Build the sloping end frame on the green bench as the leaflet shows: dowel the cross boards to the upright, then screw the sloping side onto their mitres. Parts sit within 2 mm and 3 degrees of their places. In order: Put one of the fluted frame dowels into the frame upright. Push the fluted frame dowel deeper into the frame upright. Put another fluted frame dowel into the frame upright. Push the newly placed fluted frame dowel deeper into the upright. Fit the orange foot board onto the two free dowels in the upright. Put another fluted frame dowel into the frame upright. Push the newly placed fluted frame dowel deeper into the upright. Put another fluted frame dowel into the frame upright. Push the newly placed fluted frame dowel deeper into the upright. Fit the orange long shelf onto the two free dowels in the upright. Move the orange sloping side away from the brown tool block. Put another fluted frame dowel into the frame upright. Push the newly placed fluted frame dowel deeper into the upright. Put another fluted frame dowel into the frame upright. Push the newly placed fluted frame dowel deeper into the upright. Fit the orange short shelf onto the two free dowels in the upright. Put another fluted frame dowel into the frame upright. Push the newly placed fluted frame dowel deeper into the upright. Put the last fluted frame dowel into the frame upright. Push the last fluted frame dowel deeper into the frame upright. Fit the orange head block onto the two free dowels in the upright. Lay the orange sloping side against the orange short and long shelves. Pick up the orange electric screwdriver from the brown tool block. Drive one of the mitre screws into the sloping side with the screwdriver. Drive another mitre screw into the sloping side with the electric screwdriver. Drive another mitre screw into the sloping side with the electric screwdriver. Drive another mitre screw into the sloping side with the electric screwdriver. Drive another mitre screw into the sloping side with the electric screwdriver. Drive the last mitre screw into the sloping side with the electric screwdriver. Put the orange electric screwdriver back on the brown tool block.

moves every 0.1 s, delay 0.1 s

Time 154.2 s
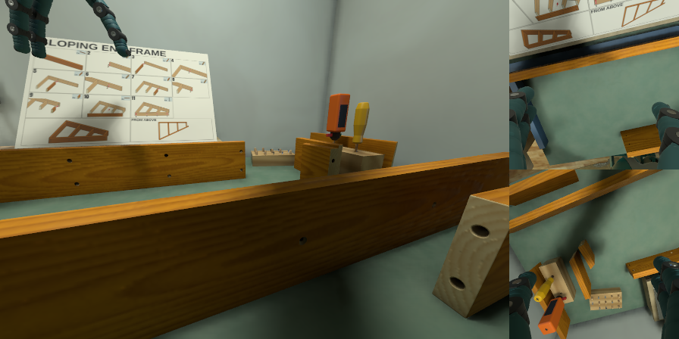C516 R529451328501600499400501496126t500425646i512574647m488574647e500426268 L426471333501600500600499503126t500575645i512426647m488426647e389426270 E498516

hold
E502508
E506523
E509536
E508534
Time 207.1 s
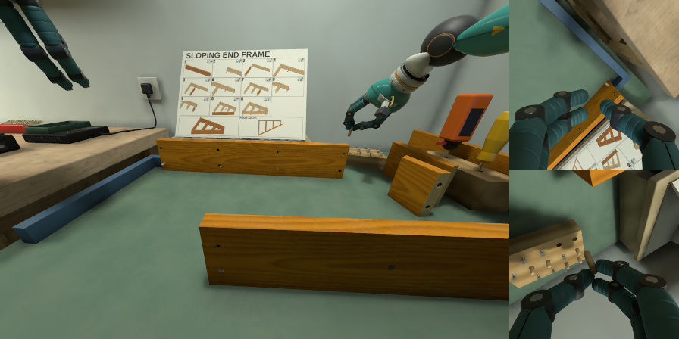C525 R575523379482573566414456525000t500492645i512509647m488504646e616469273 L425494330500594535446471579013t500515646i512485647m488486647e376442254 E500525

R498479484t500504498i500495499
R499489492i500496499
R500496498t500503499
hold
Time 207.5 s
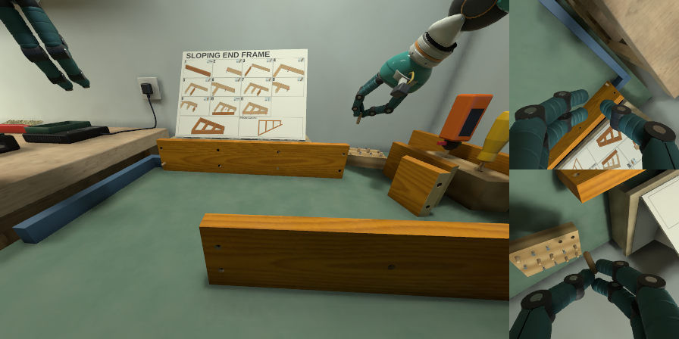C525 R574514372482573565414456525000t500492645i512510647m488504646e620464268 L425494330500594535446471579013t500515646i512485647m488486647e376442254 E500525

hold
B500501499
B500505497
B500511493
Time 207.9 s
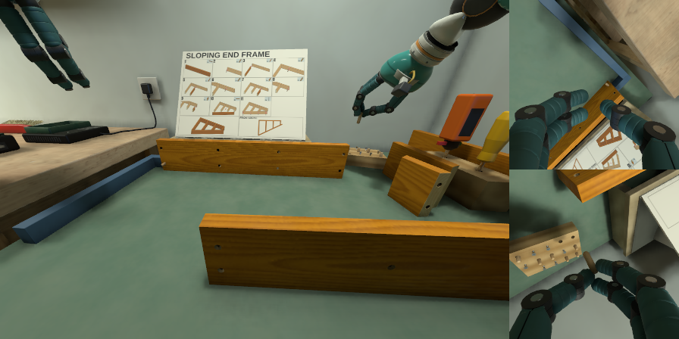C525 R574513372481573565414456525000t500492645i512510647m488504646e620464268 L425494330500594535446471579013t500515646i512485647m488486647e376442254 E500525

B500517489
B499522485
B499526482
B500530480
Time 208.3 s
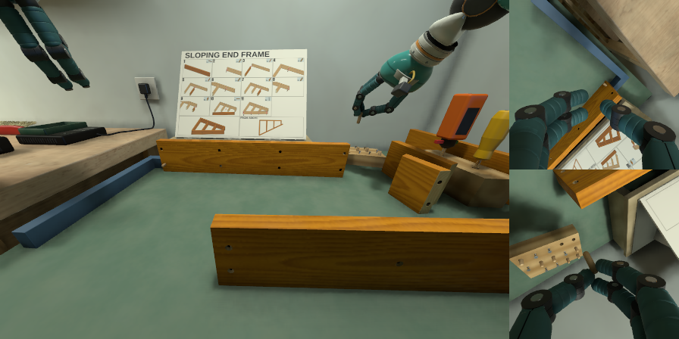C525 R574514372481573565414456525000t500492645i512510647m488504646e620464268 L425494330500594535446470579013t500515646i512485647m488486647e376442254 E500525

B500533478
B500535476
B500536475
B499536475
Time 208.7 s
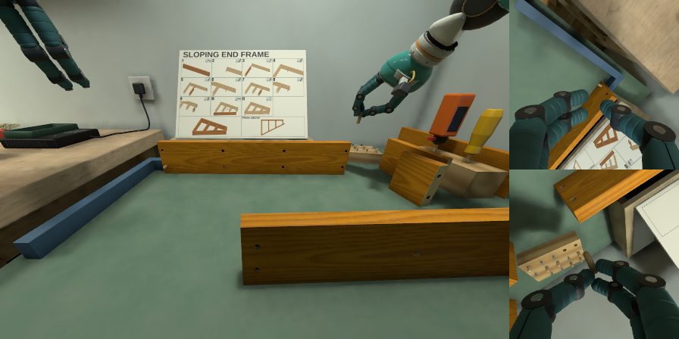C525 R574514372481573565414456525000t500492645i512510647m488504646e620464268 L425494330500594535446471579013t500515646i512485647m488486647e376442254 E500525

B499535475
B500534477
B500532478
B500529480
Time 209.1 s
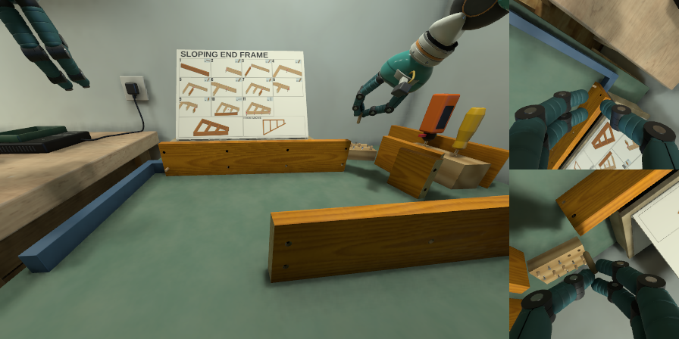C525 R574513372481573565414456525000t500492645i512510647m488504646e621464268 L425494330500594535446471579013t500515646i512485647m488486647e376442255 E500525

B500524483
B499520487
B499515490
B500509494
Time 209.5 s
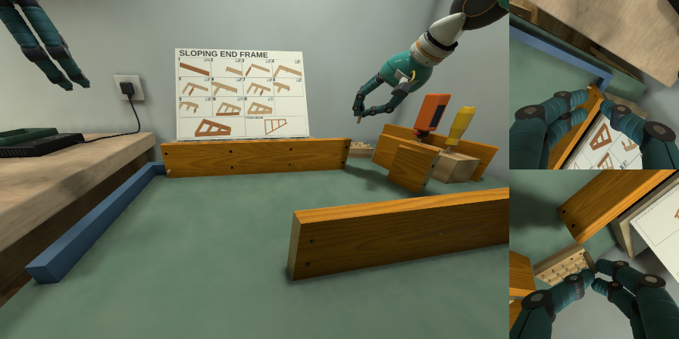C525 R574513372481573565414456525000t500492645i512510647m488504646e621464268 L425494330500594535446471579013t500515646i512485647m488486647e376442254 E500525

hold
hold
hold
hold
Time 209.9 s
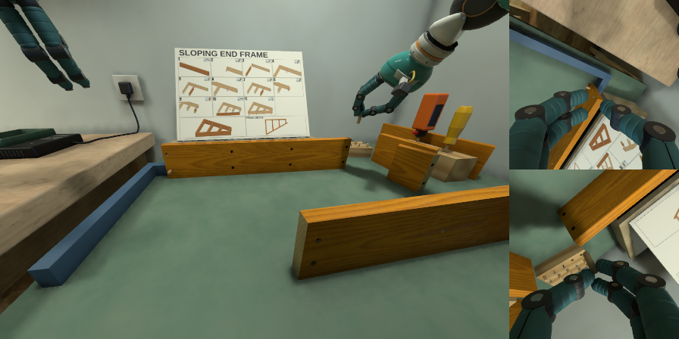C525 R574514372481573565414456525000t500492645i512510647m488504646e620464268 L425494330500594535446471579013t500515646i512485647m488486647e376442254 E500525

hold
hold
hold
hold
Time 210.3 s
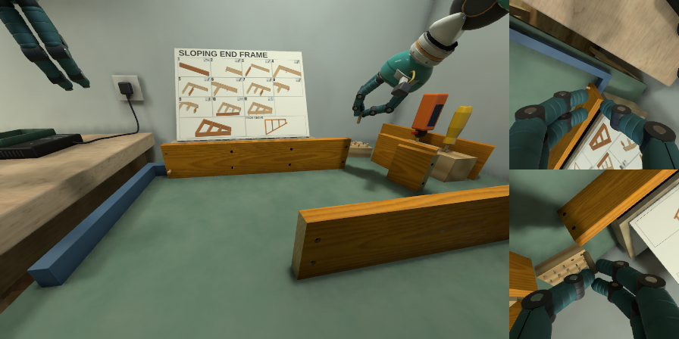C525 R574513372481573565414456525000t500492645i512510647m488504646e621464268 L425494330500594535446471579013t500515646i512485647m488486647e376442254 E500525

R494501495501497497500 L503492501500497500500
R486503490502494494500 L506483503499493499500
R478506484503492490500 L510473510498488498500
R473508480504489488500 L511468517497484498500
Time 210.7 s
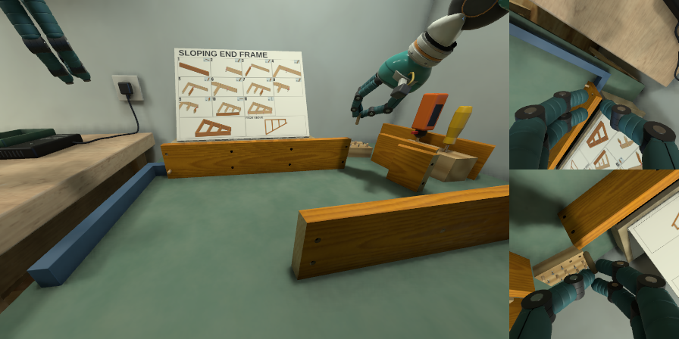C525 R572514370482573566411459521000t500492645i512510647m488504646e621464268 L427491331499594534442471576013t500515646i512485647m488486647e377441256 E500525

R470508479505488487500 L511478520498482498500
R471509478505488486500 L509494522499481498500
R470509478505488486500 L505514523499481499500
R470508478505488486500e494500507 L502527524499481499500
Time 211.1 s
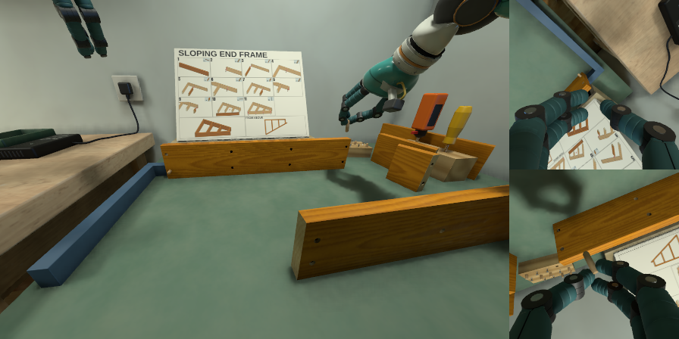C525 R560517361485572568403477503000t500492645i512510647m488504646e620465268 L431482339494595530423476560013t500515646i512485647m488486647e386438266 E500525

R470508478504487486500 L502535524499481499500
R469507478504487486500 L502536524500481500500e518511519
R470508478504488486500 L502536523500482500500
R470508478505488486500e488511512 L501536523500482499500
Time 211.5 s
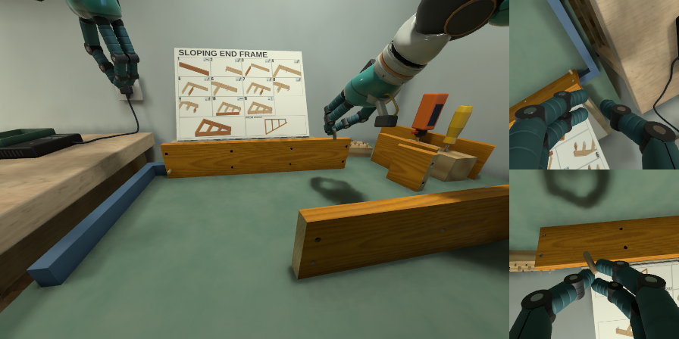C525 R547521351486570570401498483000t500492645i512510647m488504646e617465272 L432496349487596525409478536013t500515646i512485647m488486647e394443275 E500525

R470509478505488487500e487517512 L501538524500481499500
R470508478505488487500 L502535525500481499500
R470508478504488486500 L502530526500482499500
R470509478504488486500 L502528527500483500500
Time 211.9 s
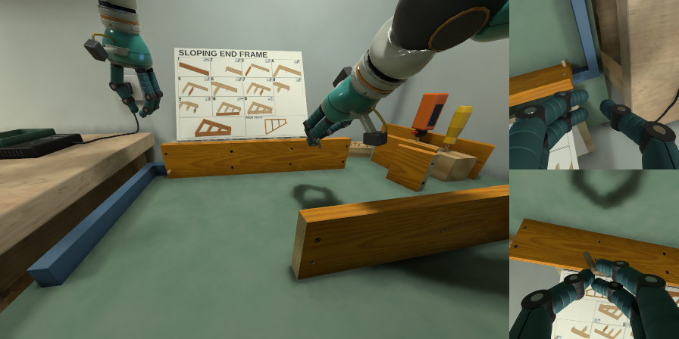C525 R534524342487567573408519466000t500492645i512510647m488504646e611471277 L432511360482596520402480509013t500515646i512485647m488486647e404451284 E500525

R470508478505487486500 L502521524500486500500
R471508479505487486500e475504516 L501514517500489500500
R471507481504488486500e472501516 L500506509
R470506484504488487500e471501515
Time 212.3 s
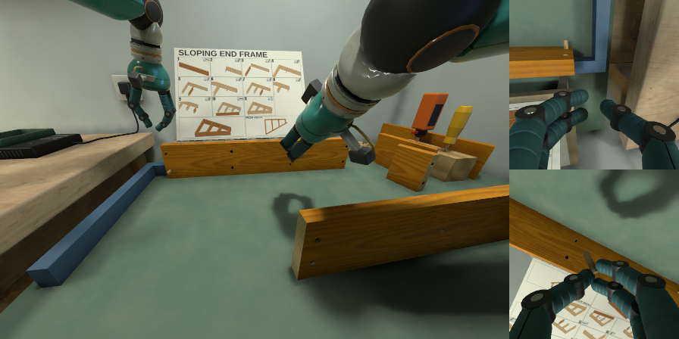C525 R521527332487565575422540452000t500492645i512510647m488504646e601473284 L433521369479597514403481488013t500515646i512485647m488486647e418458291 E500525

R471504489505487487500e471499514 L500499501501500500500
R472504494504487487500e472498513
R472500499504487487500e472490512 L500500500
R472497503504486488500e472484510 L500499500
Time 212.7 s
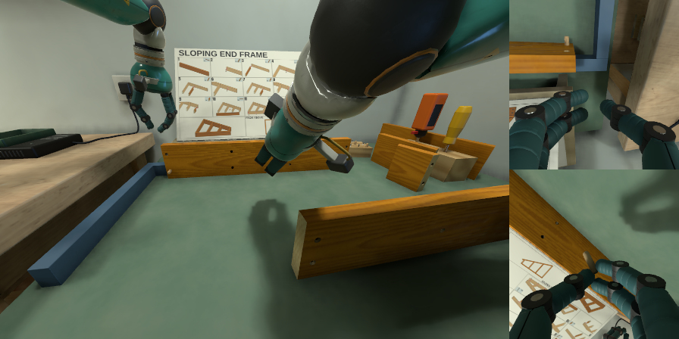C525 R508529327485562577442557442000t500492645i512510647m488504646e589473290 L433521370479597514403481487013t500515646i512485647m488486647e420459292 E500525

R472498505504486488500e473485508
R472499505504486488500
R472498505504486487500
R473498505504487487500
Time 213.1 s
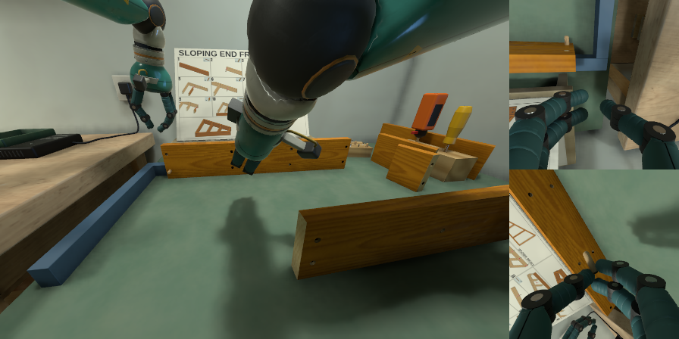C525 R496529329481561577466570437000t500492645i512510647m488504646e577468294 L433521370479597515403481487013t500515646i512485647m488486647e419459292 E500525

R473497505504486488500e475488503
R472497505504486488500e475487502
R472497505505486488500e475488502
R472498505504486488500e475489501
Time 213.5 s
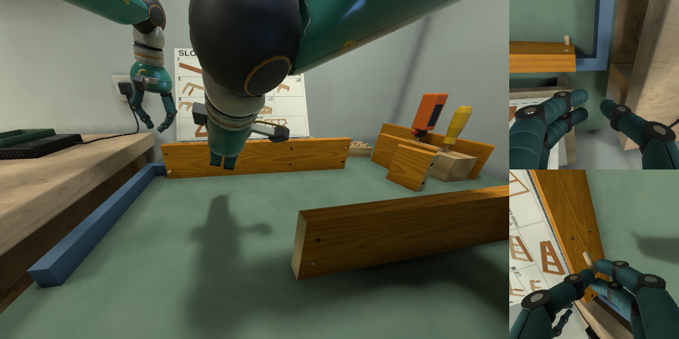C525 R484528331476560577493578437000t500492645i512510647m488504646e566463295 L433521370479597515403481487013t500515646i512485647m488486647e420459292 E500525

R473498506504486488500e476489500
R473496506505486488500e476488498
R473498505504487487500
R472498505504486487500
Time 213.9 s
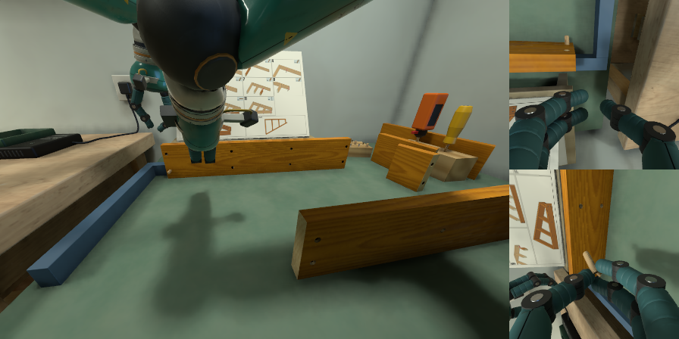C525 R472527334471559575520581444000t500492645i512510647m488504646e555458295 L433521370479597515403481487013t500515646i512485647m488486647e419459292 E500525

R471501505504486488500
R469503506504486488500
R467507507504486488500e468497493
R466510507504487488500
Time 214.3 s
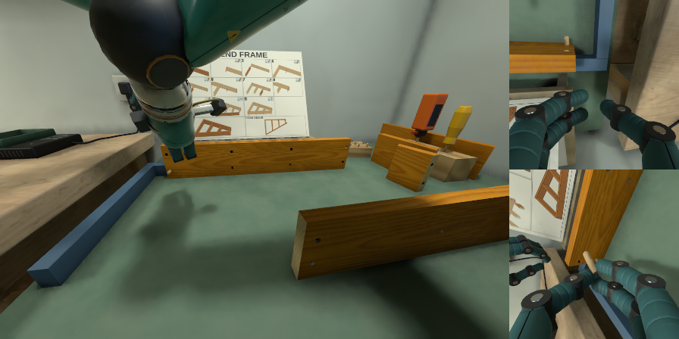C525 R459527336467561573546577456000t500492645i512510647m488504646e544456294 L433522370479597515403481487013t500515646i512485647m488486647e419459292 E500525

R467512508504488489500
R470514509504489490500t500503498
R479516513503492493500t500505498i500495498m500499499
R488515516501496497500i500494498m500498499
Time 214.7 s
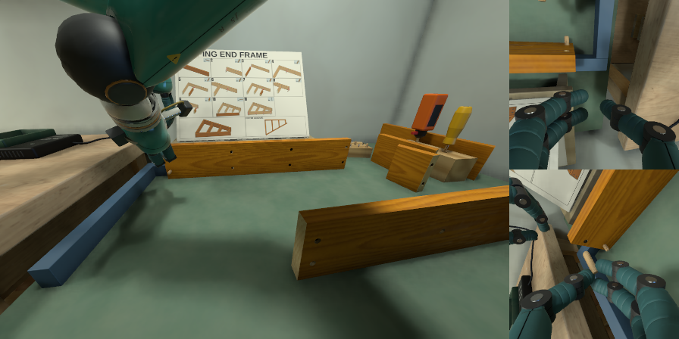C525 R445532340465562570565570471000t500492645i512510647m488504646e530459290 L433522370479597515403481487013t500515646i512485647m488486647e420459292 E500525

R495513515500498499500t500505498
R498509511t500504498m500499500
R499504506t500503499i500495498
hold
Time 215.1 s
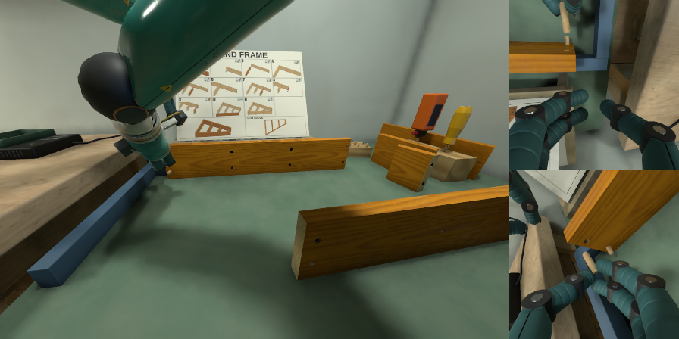C525 R441538346464563569569568474000t500493645i512510648m488503645e526465288 L433522370479597515403481487013t500515646i512485647m488486647e420459292 E500525

R500501500
hold
L500501500
L500504500
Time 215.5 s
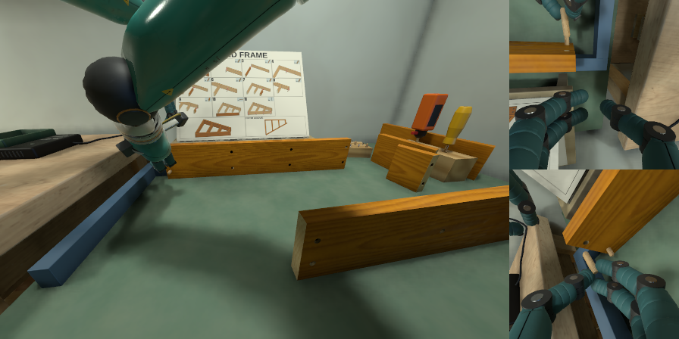C525 R441538346464563569569568474000t500492645i512510647m488503646e526465288 L433522370479597515403481487013t500515646i512485647m488486647e420459292 E500525

L500508500
L500512500
L500515501
L499517501
